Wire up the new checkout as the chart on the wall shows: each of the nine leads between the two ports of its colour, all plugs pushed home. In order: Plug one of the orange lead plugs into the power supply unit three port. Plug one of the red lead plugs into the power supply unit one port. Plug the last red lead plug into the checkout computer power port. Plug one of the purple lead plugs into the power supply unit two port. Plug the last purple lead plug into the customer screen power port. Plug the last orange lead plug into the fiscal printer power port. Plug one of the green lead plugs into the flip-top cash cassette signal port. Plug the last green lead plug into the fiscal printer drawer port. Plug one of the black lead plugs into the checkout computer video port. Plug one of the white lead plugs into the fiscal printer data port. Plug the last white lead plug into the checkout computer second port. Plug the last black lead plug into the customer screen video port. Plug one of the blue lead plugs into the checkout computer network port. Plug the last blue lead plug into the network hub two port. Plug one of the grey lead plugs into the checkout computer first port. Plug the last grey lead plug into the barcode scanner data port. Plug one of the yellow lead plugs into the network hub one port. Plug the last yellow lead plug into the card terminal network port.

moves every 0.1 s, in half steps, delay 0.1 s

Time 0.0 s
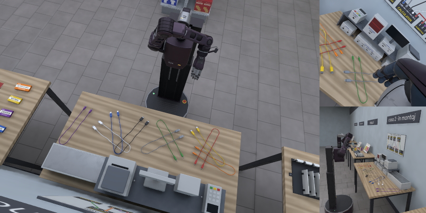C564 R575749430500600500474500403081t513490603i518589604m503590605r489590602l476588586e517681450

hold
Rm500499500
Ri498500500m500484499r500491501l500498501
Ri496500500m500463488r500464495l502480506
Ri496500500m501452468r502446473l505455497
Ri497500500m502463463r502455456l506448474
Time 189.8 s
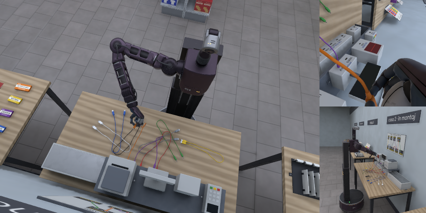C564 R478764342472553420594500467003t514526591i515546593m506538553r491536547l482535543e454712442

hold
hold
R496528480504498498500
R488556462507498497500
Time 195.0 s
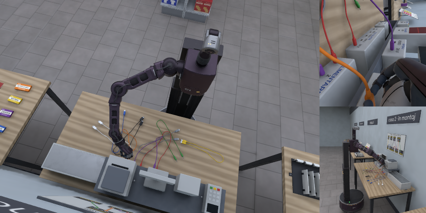C564 R462812305483573434597500475006t516525591i516549592m506538553r491536547l482535543e455739390

R504494505t498491500i498513499m500500505r500500503l501498504
R509476520t498497500i498509499m500500505r500499504l500499503
R518454538501498502500t499502500i499502500m500500505r501497504l501498505
R549440553500492500500t499503500m500500504r500498504
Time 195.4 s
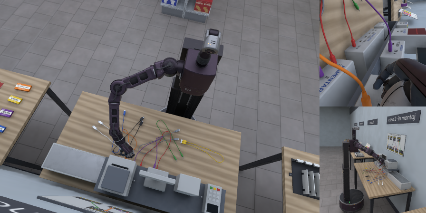C564 R465806309482573434597501476017t515519591i514560592m506537559r492534552l482534547e453735394

R585440555500488500500m500499504r500499504
R613458540500484500500
R630476522500480500500l500500501
R637492510499476498500r500500501
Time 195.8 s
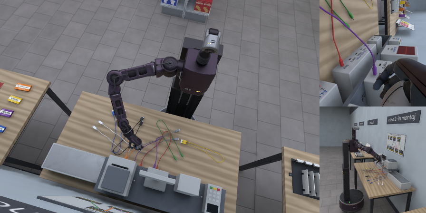C564 R484799317489573432599501485015t514520591i514559592m506537562r491534555l482533549e451727399

R637496504499474498500
R637498504497472499500
R636496507498472501500
R636498507498472501500
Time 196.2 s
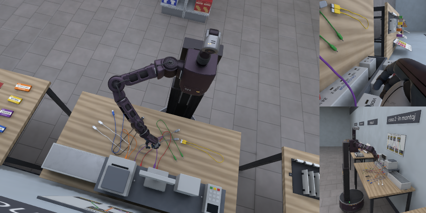C564 R511799317501572430600501503015t514520591i514559592m506537562r492534555l482533550e454725386

R635498505499470498500
R635504505499470498500
R631512506497472499500
R621540507497472499500
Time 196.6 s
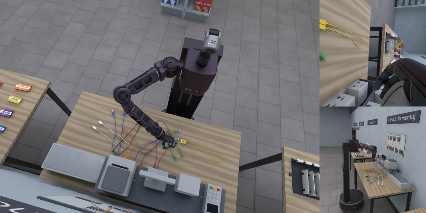C564 R538800318515571431597501523015t514520591i514559592m506537562r492534555l482533550e464726369

R605570505497474499500
R576600504499476498500
R551620502499478498500
R531624502498482501500
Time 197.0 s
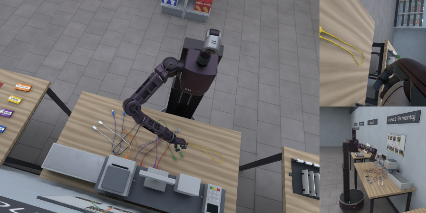C564 R555818319528570434592500539015t514520591i514559592m506537562r492534555l482533550e476745362

R523616503498486501500
R519594503498490501500
R512570503
R508538503
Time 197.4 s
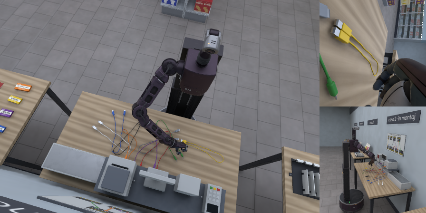C564 R559837319533570436589500546015t514520591i514559592m506537562r492534555l482533550e485763367

hold
hold
R500500500
hold
R502510499
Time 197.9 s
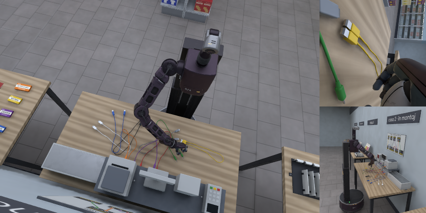C564 R559839319532570436589501546015t514520591i514559592m506537562r492534555l482533550e486765368

R504528500500502500500
R504544500500504500500
R504552498500504500500
R504548498500504500500
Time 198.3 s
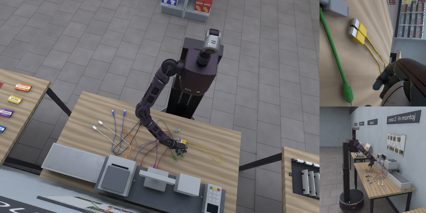C564 R559845319532570436590500545015t514520591i514559592m506537562r492534555l482533550e491771371

R503540501
R503526501
R503512501
hold
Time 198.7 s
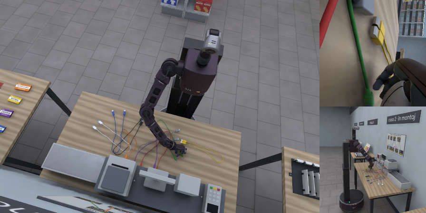C564 R560852319531570435590500544015t514520591i514559592m506537562r492534555l482533550e495775373

R500500500500500500500
hold
hold
Rt500505500i500495500
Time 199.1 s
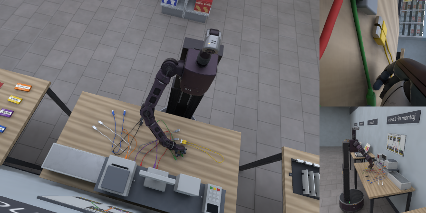C564 R559853319531570435590500544015t514520591i514559592m506537562r492534555l482533550e495776373

R503500501
Ri501495500
Rt501502500i501495500
Rt501501500i501495500
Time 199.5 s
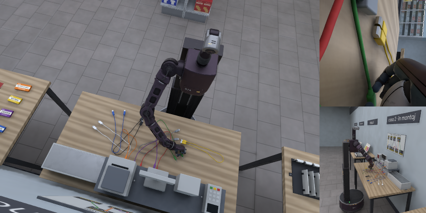C564 R559853319531570435590500544008t514525591i515553592m506537562r492534555l482533550e495776373

Rt500502500i500495500
Rt500503500i500495500
Rt500503500i501495500
Rt500499499i500499499
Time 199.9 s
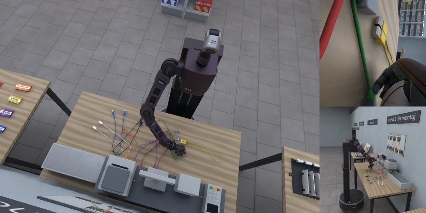C564 R560853319531570435590500544003t514526591i515548592m506537562r492534555l482533550e495776373

Rt501509495i502491494m500500499r500500499l500500499
Rt502518489i503484487m500500497r500500497l500500498
Rt503524485i505479483l501500498
Rm500500497l501500498
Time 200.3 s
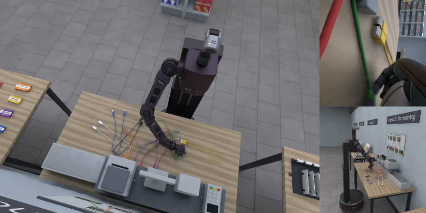C564 R559853319531570435590500544002t515527590i516547591m506537559r492534553l482533548e495776373

Rt504524484i505478482m500500497r500500498l501501498
R504496498r500500498
R513478490m500500497r500500498l500500498
R528458479497498499500
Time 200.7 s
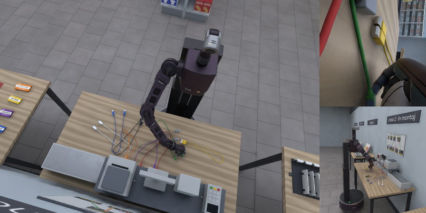C564 R560851318531570435590500543002t515528591i515548592m506537556r492534551l482534546e495775372

R557448460497496497500m500500498r500500498l500500498
R584452448495494498500
R603456440495492498500i506477481m500501498r500501498l500501498
R609456440495492498500
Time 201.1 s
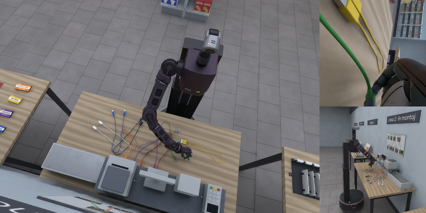C564 R575842309535567434588500547002t516528591i515547592m506537554r492534549l482534544e503770362

R597440447492494497500
R582418458489494496500
R559394470486496493500r500501499l500501499
R540380483485498491500
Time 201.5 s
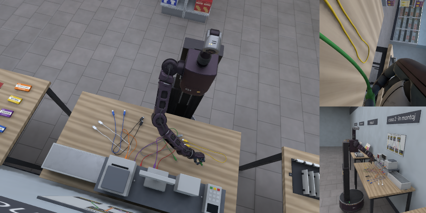C564 R592826299540561432586501551002t516528591i515547592m506538553r492535548l482535543e512763353

R523374492483500490500
R516370497483500490500
R514372496482500488500
R515370495482500488500
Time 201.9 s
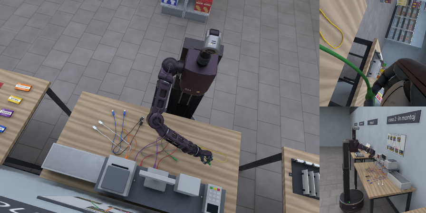C564 R596797297544548424587500550002t516528591i515547592m506538553r492535547l482535543e505748346

R514372498483500490500
R513370499483498490500
R512370497484498489500
R510370498485500491500
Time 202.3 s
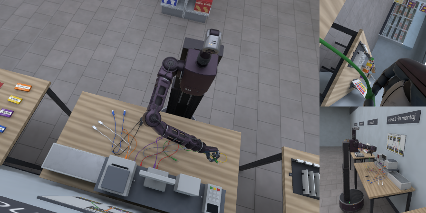C564 R598774297547538420586500551002t516528591i515547592m506538553r492535547l482535543e500732343

R509370500486500493500
R508370503489500494500
R506370504491500493500
R504368505491500493500
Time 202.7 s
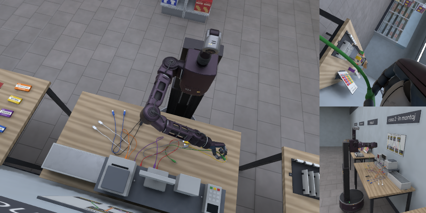C564 R599748296548529417587500550002t516528591i515547592m506538553r492535547l482535543e499713342

R503368503491500495500
R503366503489500496500
R504368505491500495500
R504370505491498495500
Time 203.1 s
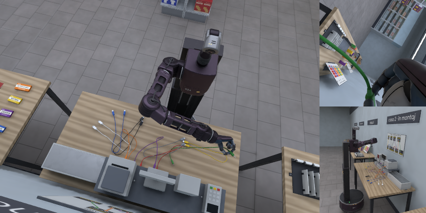C564 R599721297549522416587500550002t516528591i515547592m506538553r492535547l482535543e498695346

R503368503491500495500
R503368503489500494500
R504370505491500493500
R504368505491500495500
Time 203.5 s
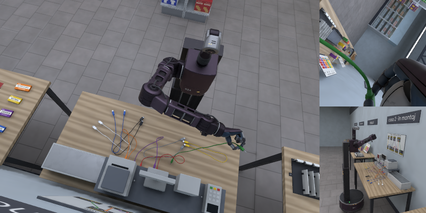C564 R599695297550515415586500550002t516528591i515547592m506538553r492535547l482535543e499680353

R506374504491500495500
R506380504491500495500
R503400503
R503426501497500499500
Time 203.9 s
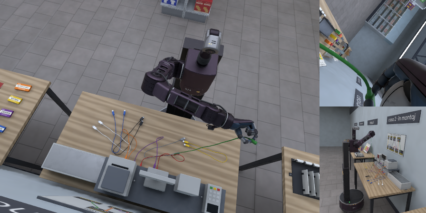C564 R599671298550509414586500550002t516527591i515547592m506538553r492535547l482535543e502670359

R503458501t502524482r500501499
hold
R503498501
hold
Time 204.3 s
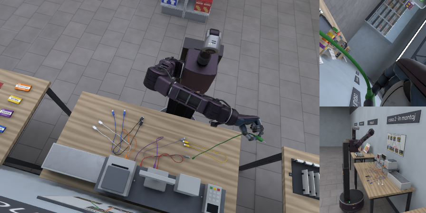C564 R600666298550509414586500550002t516528591i515547592m506538553r492536547l482535542e504667361

hold
hold
hold
R503502503
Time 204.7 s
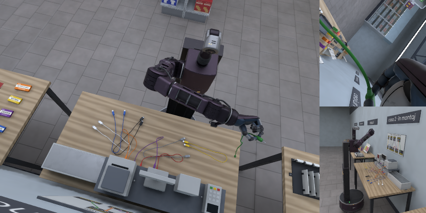C564 R600666298550509414586500550002t516528591i515547592m506538553r492536547l482535542e504667361

hold
hold
hold
hold
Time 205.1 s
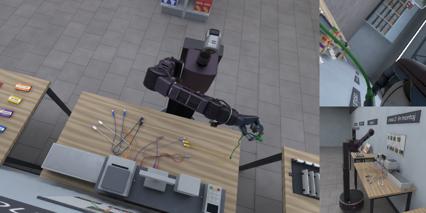C564 R600666298550509414586500550002t516528591i515547592m506538553r492536547l482535542e504667361

hold
hold
hold
hold
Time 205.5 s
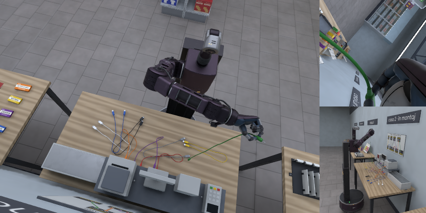C564 R600666298550509414586500550002t516528591i515547592m506538553r492536547l482535542e504667361

hold
hold
Rt501524483i506477480
hold
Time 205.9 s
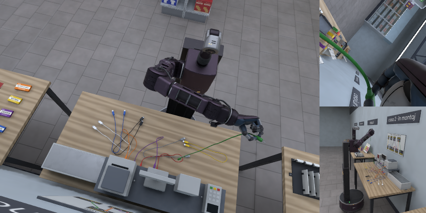C564 R600666298550509414586500550002t516528591i515547592m506538553r492536547l482535542e504667361

hold
hold
hold
hold
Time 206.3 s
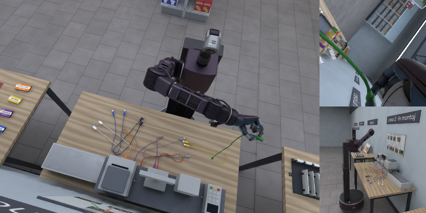C564 R600666298550509414586500550002t513528591i515548593m506538553r492536547l482535542e504667361

hold
hold
hold
hold
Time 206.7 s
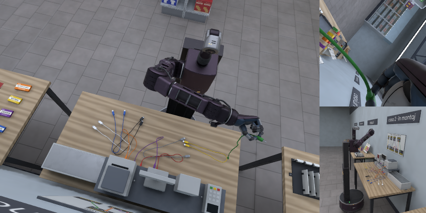C564 R600666298550509414586500550002t513528591i515548593m506538553r492536547l482535542e504667361

hold
hold
hold
hold
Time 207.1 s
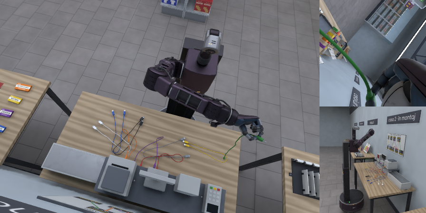C564 R600666298550509414586500550002t513528591i515548593m506538553r492536547l482535542e504667361

hold
hold
hold
hold
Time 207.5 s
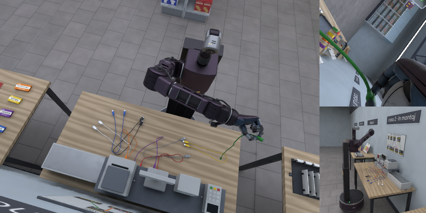C564 R600666298550509414586500550002t513528591i515548593m506538553r492536547l482535542e504667361

hold
hold
hold
hold
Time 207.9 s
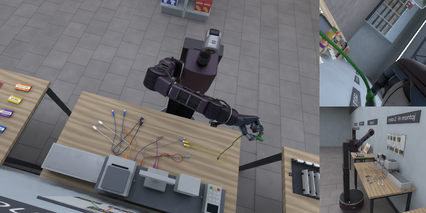C564 R600666298550509414586500550002t513528591i515548593m506538553r492536547l482535542e504667361

hold
hold
hold
hold
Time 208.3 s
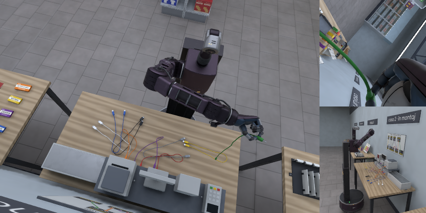C564 R600666298550509414586500550002t513528591i515548593m506538553r492536547l482535542e504667361

hold
hold
hold
hold
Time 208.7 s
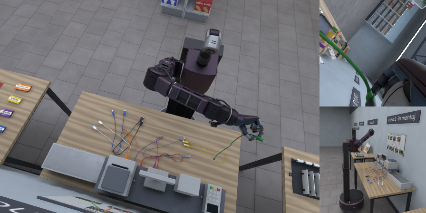C564 R600666298550509414586500550002t513528591i515548593m506538553r492536547l482535542e504667361

hold
Rt504523483i506477478
hold
hold
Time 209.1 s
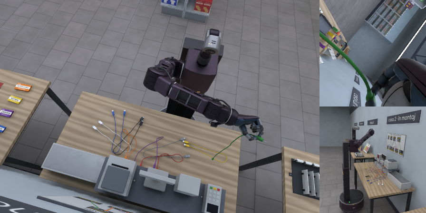C564 R600666298550509414586500550002t514528591i515548593m506538553r492536547l482535542e504667361

hold
hold
hold
hold
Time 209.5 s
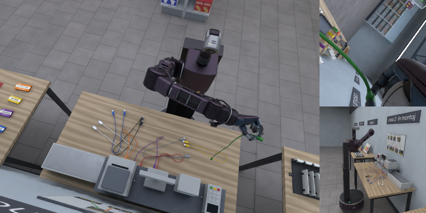C564 R600666298550509414586500550002t514528591i515548593m506538553r492536547l482535542e504667361

hold
hold
hold
hold
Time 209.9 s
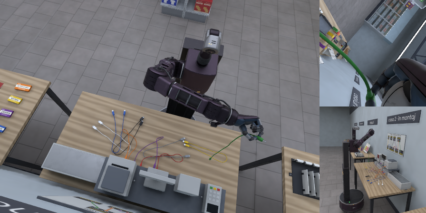C564 R600666298550509414586500550002t514528591i515548593m506538553r492536547l482535542e504667361

hold
hold
hold
hold
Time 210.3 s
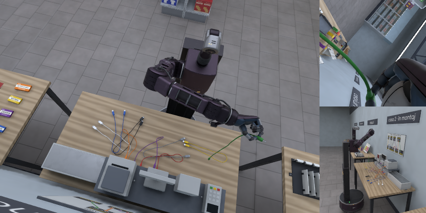C564 R600666298550509414586500550002t514528591i515548593m506538553r492536547l482535542e504667361

hold
hold
hold
Rt505523484
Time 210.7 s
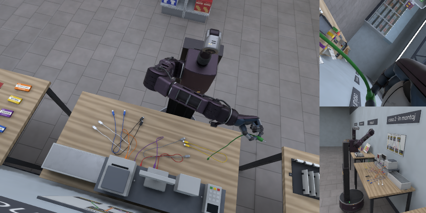C564 R600666298550509414586500550002t514528591i515548593m506538553r492536547l482535542e504667361

hold
hold
hold
hold
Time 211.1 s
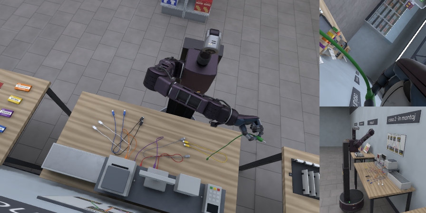C564 R600666298550509414586500550002t516528591i516547592m506538553r492536547l482535542e504667361

hold
hold
hold
hold
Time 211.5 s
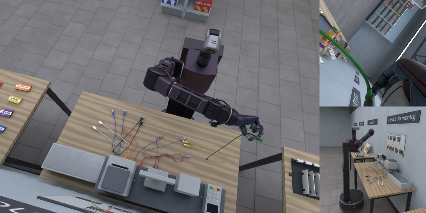C564 R600666298550509414586500550002t516528591i516547592m506538553r492536547l482535542e504667361

hold
hold
hold
hold
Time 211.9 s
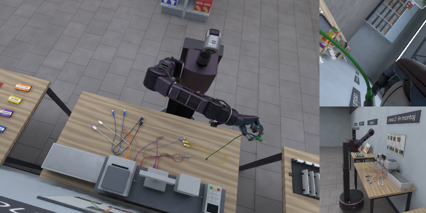C564 R600666298550509414586500550002t516528591i516547592m506538553r492536547l482535542e504667361

hold
hold
hold
hold
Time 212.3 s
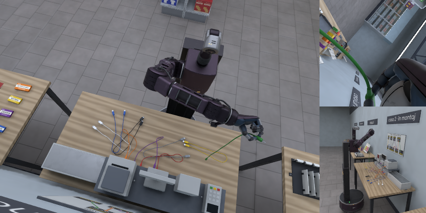C564 R600666298550509414586500550002t516528591i516547592m506538553r492536547l482535542e504667361

hold
hold
hold
R510498528
R515500550
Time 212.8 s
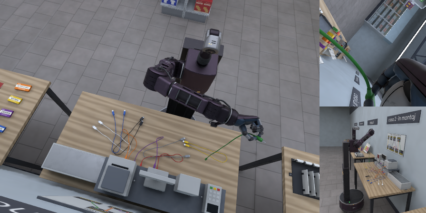C564 R600666299550509414586500550002t516528591i516547592m506538553r492536547l482535542e504667361

R513498545
R508500523
hold
hold
